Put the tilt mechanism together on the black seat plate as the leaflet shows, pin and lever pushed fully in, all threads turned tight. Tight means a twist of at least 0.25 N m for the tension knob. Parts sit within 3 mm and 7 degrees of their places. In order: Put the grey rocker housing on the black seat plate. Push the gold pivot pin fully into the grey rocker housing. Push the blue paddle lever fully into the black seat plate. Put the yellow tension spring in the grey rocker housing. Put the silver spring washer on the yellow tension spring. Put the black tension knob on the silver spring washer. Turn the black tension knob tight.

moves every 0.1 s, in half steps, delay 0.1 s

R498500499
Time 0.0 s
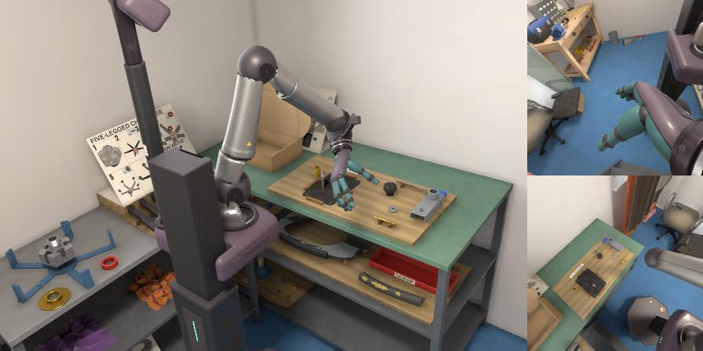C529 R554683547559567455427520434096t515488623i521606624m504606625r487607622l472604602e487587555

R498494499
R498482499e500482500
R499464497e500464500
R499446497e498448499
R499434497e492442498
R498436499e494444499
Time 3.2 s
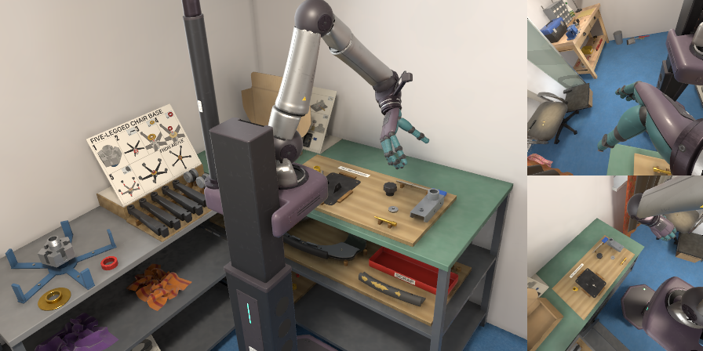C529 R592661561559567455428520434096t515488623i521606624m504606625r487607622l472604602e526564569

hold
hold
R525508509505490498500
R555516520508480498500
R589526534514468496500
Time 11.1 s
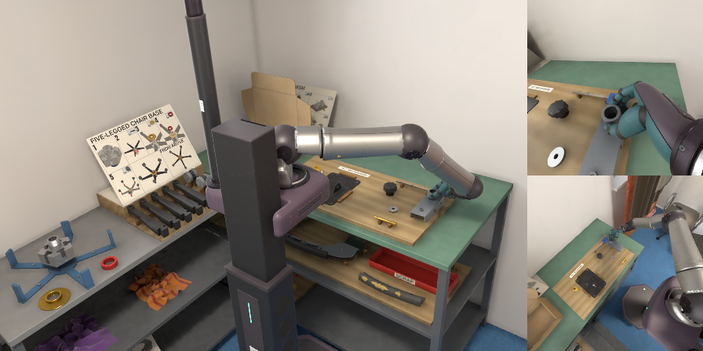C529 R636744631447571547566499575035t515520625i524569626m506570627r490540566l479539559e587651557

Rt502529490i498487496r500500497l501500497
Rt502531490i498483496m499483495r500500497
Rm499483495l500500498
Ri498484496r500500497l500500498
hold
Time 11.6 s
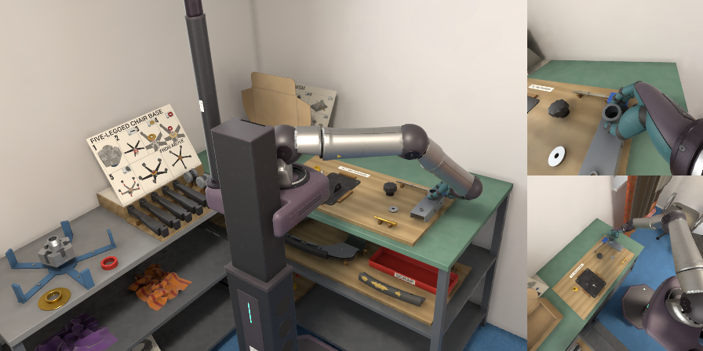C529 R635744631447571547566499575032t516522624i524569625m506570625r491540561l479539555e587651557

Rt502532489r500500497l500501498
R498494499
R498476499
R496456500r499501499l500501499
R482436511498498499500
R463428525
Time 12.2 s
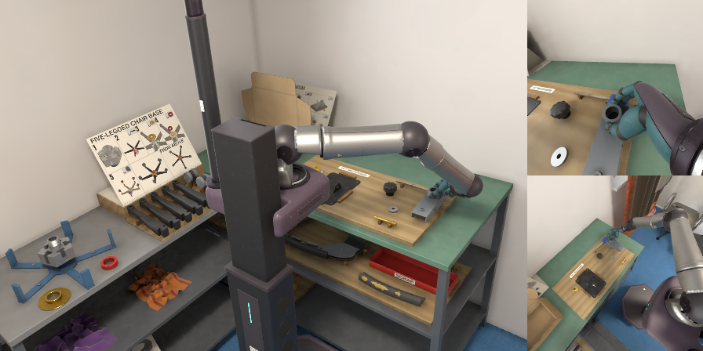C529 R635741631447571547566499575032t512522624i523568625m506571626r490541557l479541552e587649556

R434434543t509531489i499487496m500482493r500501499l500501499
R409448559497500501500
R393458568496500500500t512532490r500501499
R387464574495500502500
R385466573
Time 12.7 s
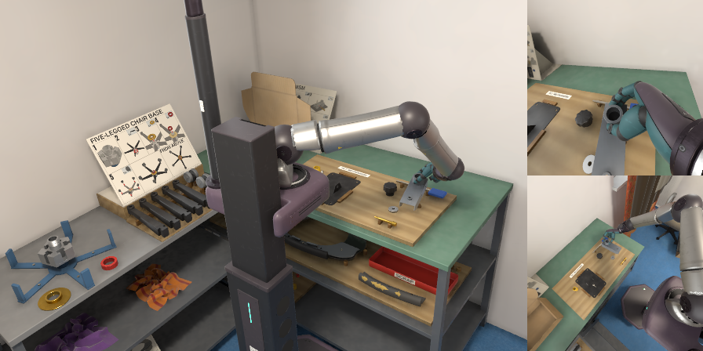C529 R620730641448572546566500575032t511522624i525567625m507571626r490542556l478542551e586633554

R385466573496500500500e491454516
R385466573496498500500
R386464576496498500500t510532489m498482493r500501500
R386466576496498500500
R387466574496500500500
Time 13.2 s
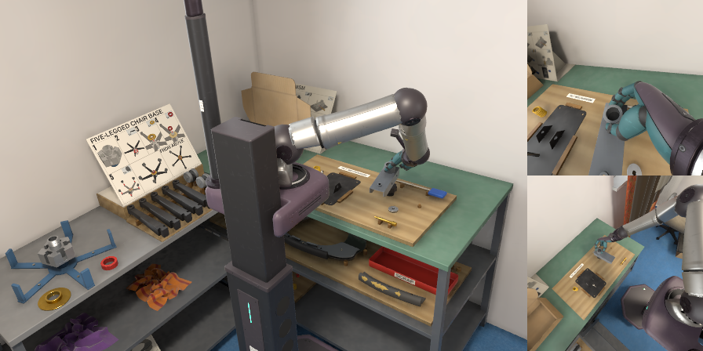C529 R598724657448573544565502576032t513522624i525567625m507570626r490542556l478542551e584624556

R385466573496500500500
R385466573
R385466573496500500500
R385468573
R388468572496500500500
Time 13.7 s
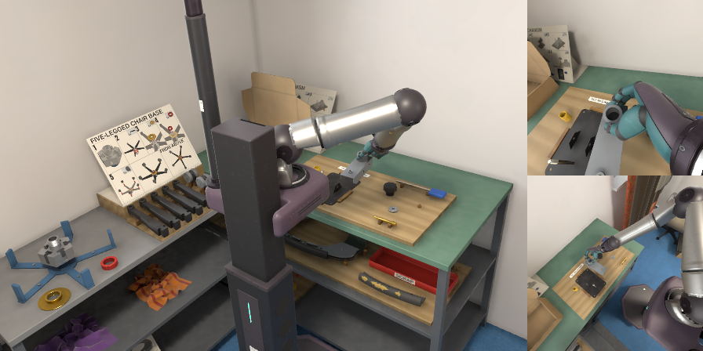C529 R575718672448575542566503575032t515522624i524567625m506570625r490543556l478542551e584626558

R392474570e508546546
R409492559497500501500e509556542
R429516545
R458534525497500501500
R478540511
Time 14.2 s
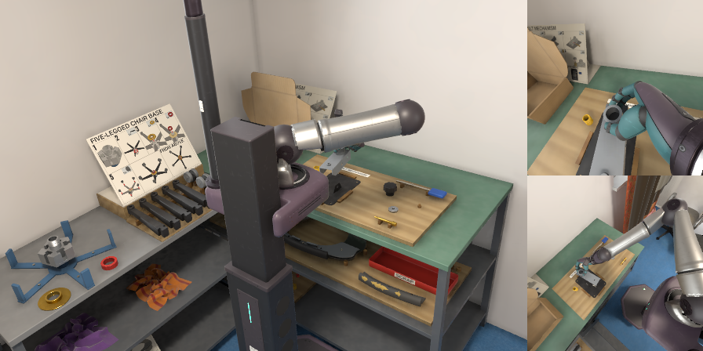C529 R556717685448575540566504575032t515522624i524567625m506570625r490543556l478542551e586636565

R492532502
hold
R497504498
Rt511532489i497488497
hold
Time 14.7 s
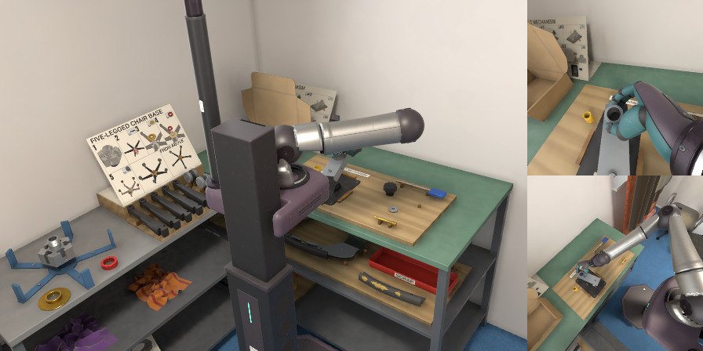C529 R555722686448576540565505576032t513523624i524567625m506571626r490543556l478542551e587644567

hold
Rl501498502
hold
Rl501498502
Rt510532489l502498502
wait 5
R498496499498506503500
R497496501498510503500
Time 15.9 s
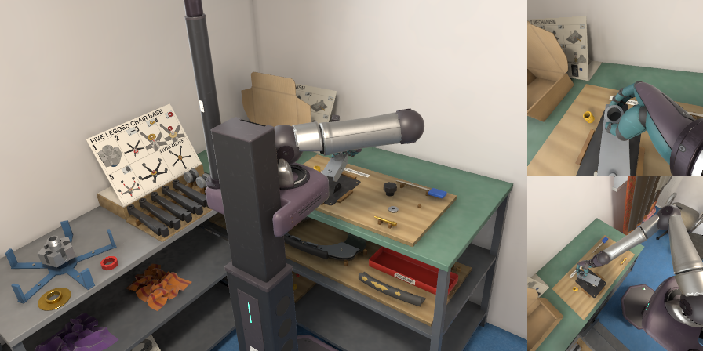C529 R555722686448576540565505576032t514523624i523567625m506571626r490543557l480538554e587644567

R496496500497514505500
R496496500497516505500
R497494501497518505500
R497496501497518505500
R497494501497518505500
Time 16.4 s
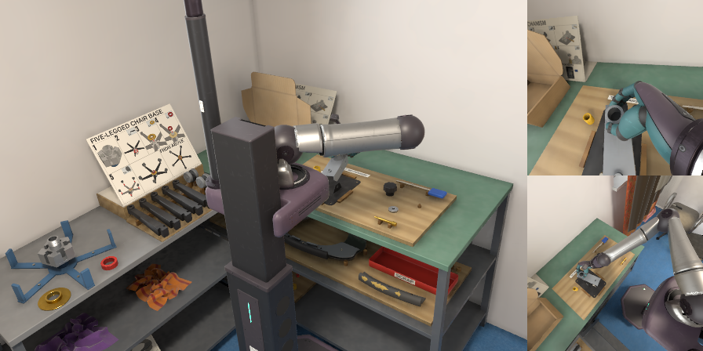C529 R554722686450575543571508569032t512523624i523567625m506572626r490543557l480538554e587648566

R496494500497518505500e498534495
R498502499495518504500l499499500
R497502501496516503500
R497502501496514503500
hold
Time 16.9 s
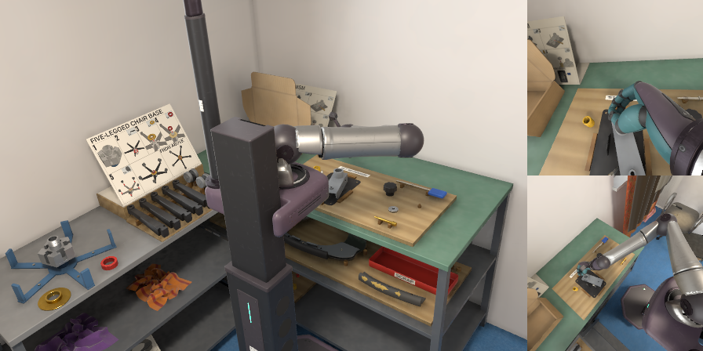C529 R554722687453574547579512560000t523550616i522559623m505553619r490543556l478538554e587654565

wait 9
R499500497
hold
hold
R515512490505482498500t492471508i502516502m501522506r500497510l501501504
R531528481510464499500t492460509i502524503m501532507
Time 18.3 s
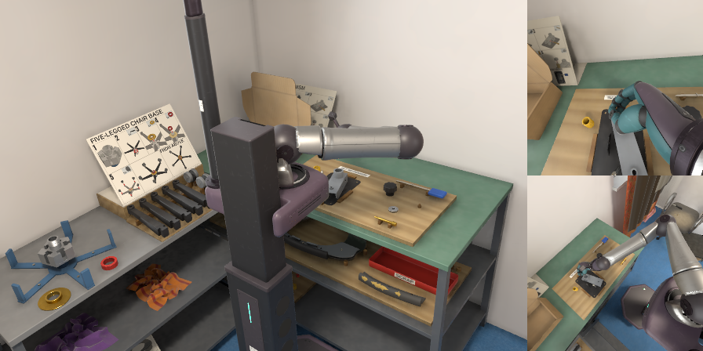C529 R554722687453574548580513558000t523549616i522559623m505554619r490542557l478537554e587655565

R551544471514446496500t493465506i502523501
R562548468518436496500t497481501i500512500m500513501r500500502l500500501
R563544469519438495500l500500501
R557534472516444495500i500502500
R540522479511460497500l500501501
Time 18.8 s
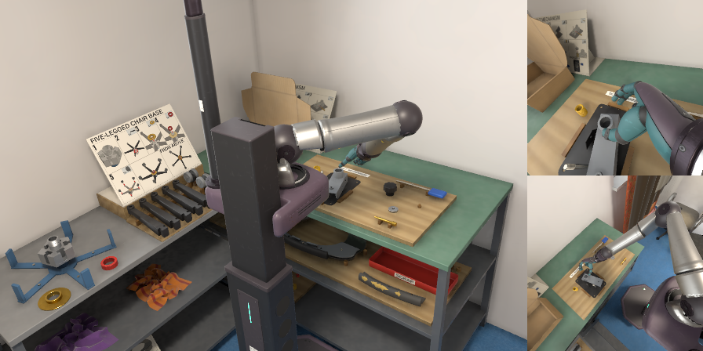C529 R563731681439571535553503585061t515509624i523585625m506585626r490540566l479538558e586639570

R520512486
R507504492
hold
hold
hold
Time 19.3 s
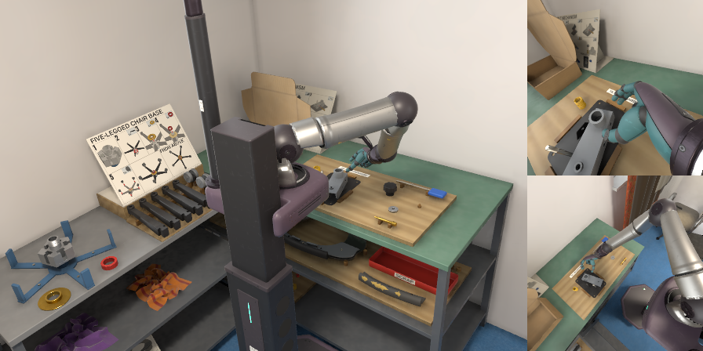C529 R567734679436571529541500591062t515508624i524585625m506585626r490540566l478539559e585635577

hold
R484512505
R469526510
R456538517
R452540519
R452540519
R456536517
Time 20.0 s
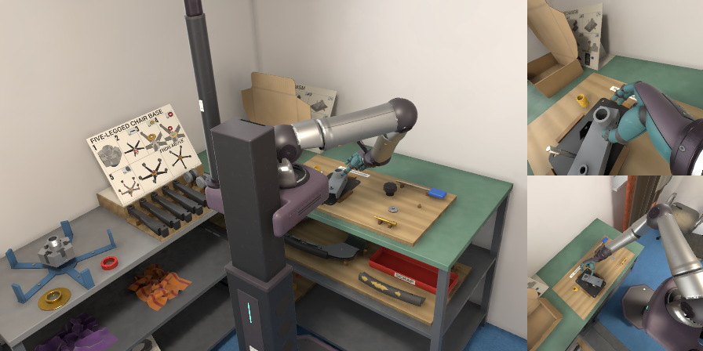C529 R562739681436571529541500591062t515508624i524585625m506585626r490540566l478539559e585641578

R471526511
hold
R496504500
hold
hold
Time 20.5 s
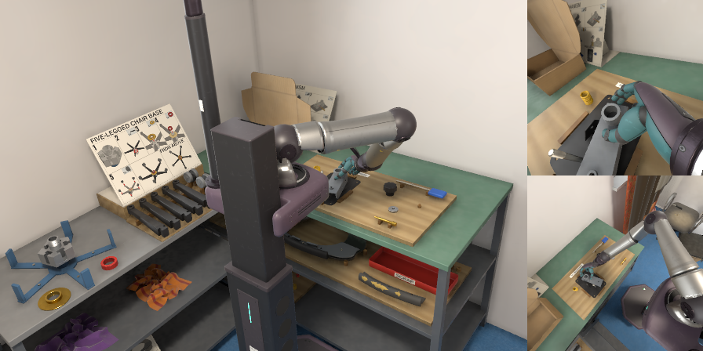C529 R556744684436571529541500591062t515508624i524585625m506585626r490540566l478539559e585648579

hold
R498498499
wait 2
Rt500512500i500488500m500488500
hold
Rt500511500i500488500m500495500
Rt500502500i500488500m500503499
Rt500498500i500488500
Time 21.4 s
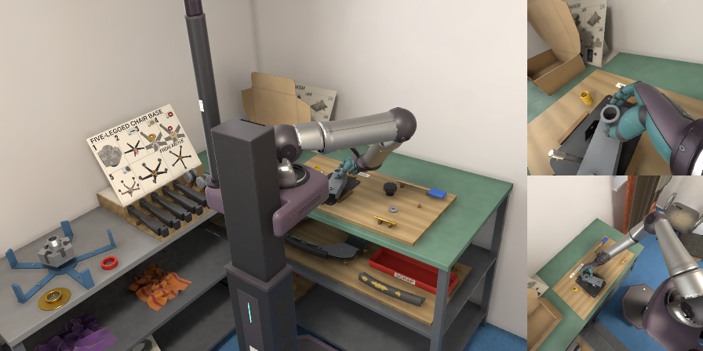C529 R556744684436571529541500591044t515517625i524573625m506579626r490540566l478539559e585648579

Rt501510498i499498499m500491498r500501499
Rt502523495i498495497m500484497r500500497l501500498
Rt503532491i498491496m499482496
Rm499482495r500500497l501501497
Rt503531491i499488497m499479494r500500497
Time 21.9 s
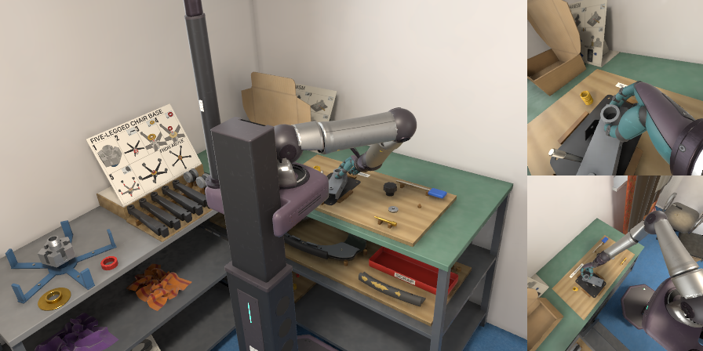C529 R556744683436571529541500591040t514519624i523568625m507580626r490540564l479539558e585648579

Rr500500497l500500498
Rr500500497l500500498
hold
Ri499489497r500501497l500501498
Rt503524494i499492498m499484496
Rt501508499i500497499m500495499r500500501l501500500
Rt500499500i500501500m500501500l500499501
Rt500497500i500503500m500503500
Rt500495500i500505500m500506500
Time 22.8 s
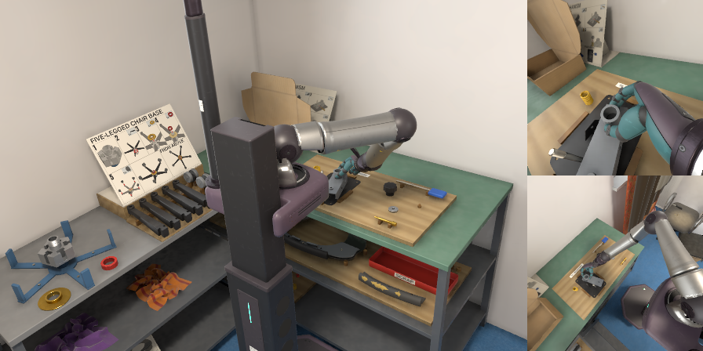C529 R556744683436571529541500591041t514518624i524568625m506580626r491540559l479540554e585648579

Rt501493500i500512500r500500502l500500502
Rt501495500m500500499r500499503l500500503
Rt501498500m500497500r500500502l500500503
Rt500501500m500497500r500500502l500500503
Rr500500502
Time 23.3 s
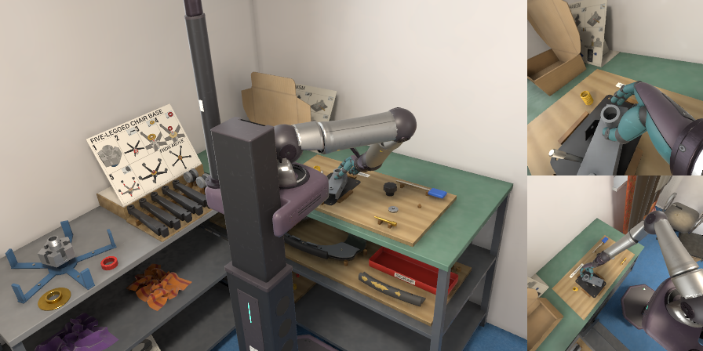C529 R556744684436571529541500591056t515511624i524580625m506583625r491540562l478540557e585648579

hold
R496496495500498500500r499500502l501500501
R494494494r499501502
hold
R497496496
hold
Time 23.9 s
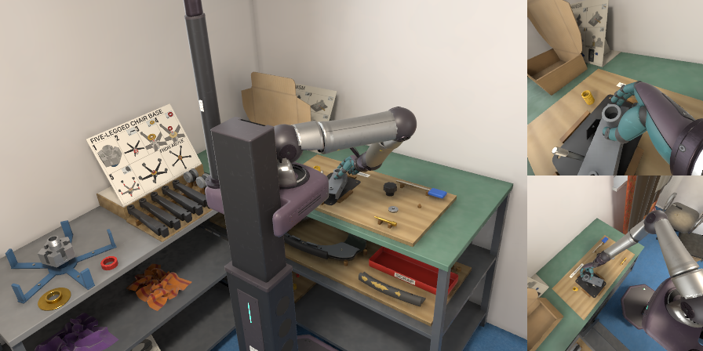C529 R555743683435571528541500591054t515512624i524581625m506582626r490540566l479540559e585647579

hold
hold
Rt500512500i500488501m500488500
hold
Rt500511500i500488500m500487500
Rt500499500i500499500m500497500
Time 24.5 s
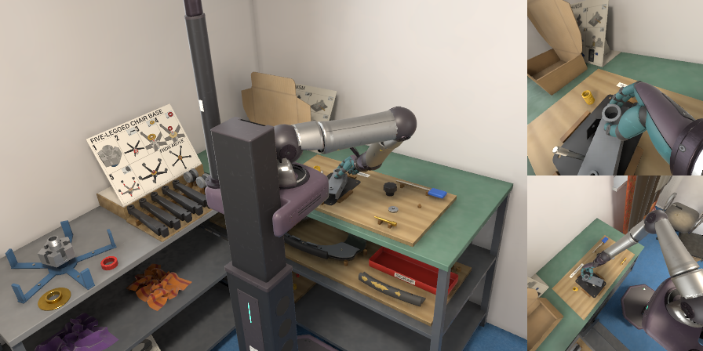C529 R556743683435571528540500591036t515520625i524571626m506572626r490540566l479540559e585647579

Rt501511497i499495498m500496497r500500499l500500499
Rt502523493i498489496m499491495r500500497l500500497
Rt503531490i498485495m499487494
Rt503529491r500500497
Rt503530491i499484496m500485496r500500497l501501498
Rl501501498
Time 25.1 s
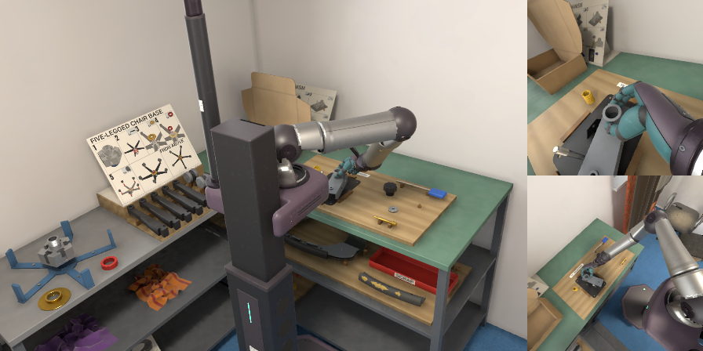C529 R555743683435571528540500591033t515522624i523570625m506570624r490540563l479540557e585647579

Ri498484496r500500497l501501498
Rt503530490m499486495l500500498
Rr500501497l500500498
hold
R499494497r500501498l500501498
R502480497
R505460496
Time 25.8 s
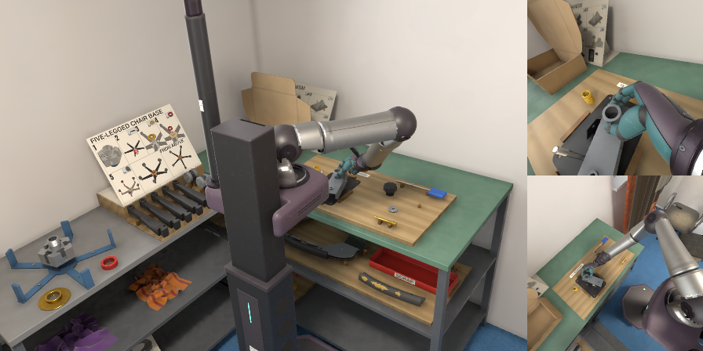C529 R556743683435571528540500591033t515522624i524569625m506570625r490541557l478541552e586647579

R505438496r500501499
R505424496e494424503
R502408497t509531490i498486496r500502499
R501400498
R499396497
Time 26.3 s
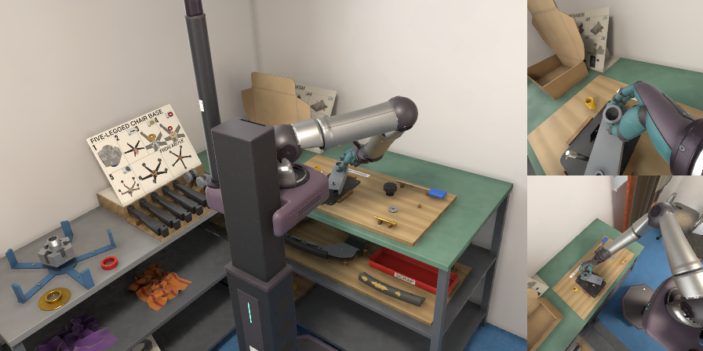C529 R557732682436571529541500591032t510522624i524568625m506570625r490542556l478542551e585637578

R499398497
R499406497
R498418499t510531490
R498444499
hold
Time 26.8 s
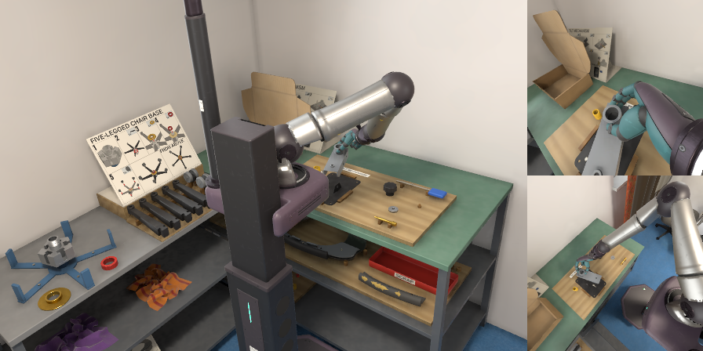C529 R557713682436571529541500591032t511522624i523568625m506570625r490543556l478542551e581618577

hold
hold
R499496497499500502500
hold
hold
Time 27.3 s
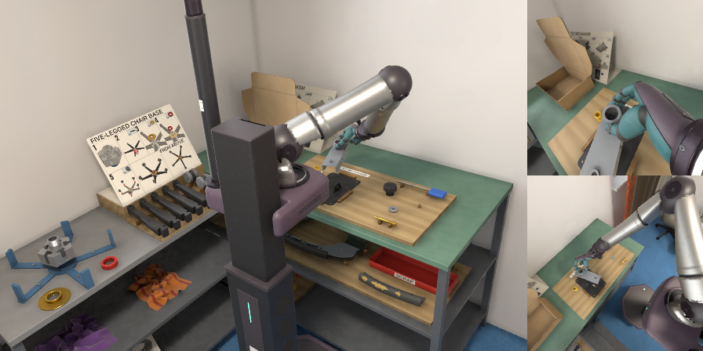C529 R557710682435571529541500591032t513522624i523568625m506570625r490543556l478542551e580615577

Rt509531490l501498502
hold
Rl501498502
Rl502498502
hold
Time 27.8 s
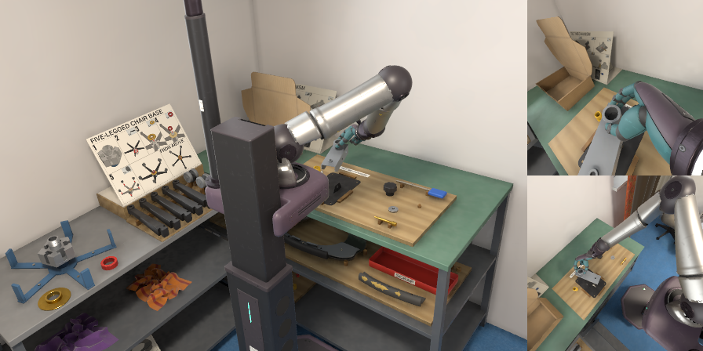C529 R557710682435571529541500591033t514522624i523568625m506570625r490543556l479539553e580615577

Rl501499501
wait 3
R497496501496506503500
R498496503494512503500
R494496506492518502500
R494498506492520502500
R494500506492520502500
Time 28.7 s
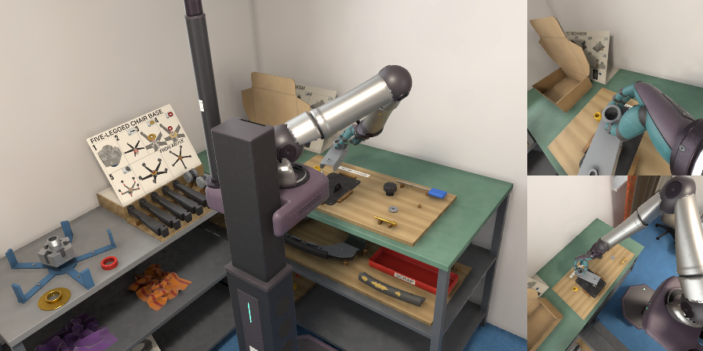C529 R557710683436571531545502589033t514522624i523568625m506570625r490543556l480538554e580615577

R494500506492520502500
R494500506491520504500
R492500507493520505500
R493508505494518503500
R494520503494516503500
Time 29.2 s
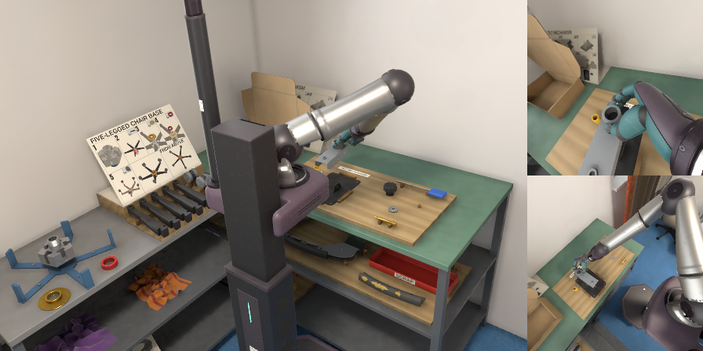C529 R556710685440571536557508581033t514522624i523568625m506570625r490543556l480538554e581618575

R496532503
R498540499497506501500e520572486
R498544499e517574491
R497542496e513568493
R497528496e505536498
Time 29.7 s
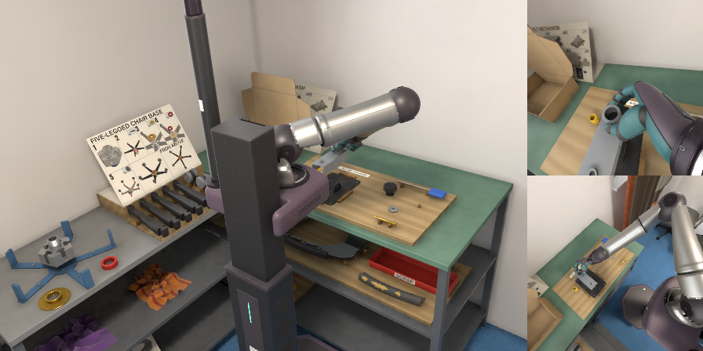C529 R555717686442572538563510577033t514522624i523568625m506570625r490543556l480538554e585631571

R497514496e502514501
Re499498506
Re498490508
Re498488508
Re498490508
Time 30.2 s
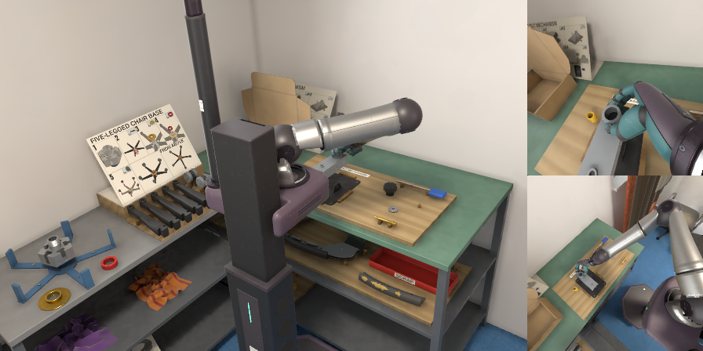C529 R555721686442572538563510577033t514522624i523568625m506570625r490543556l480538554e586637570

Re498490508
Re498490508
Re498490508
Re498490508
Re498492508
Re497488510
hold
R499496497
hold
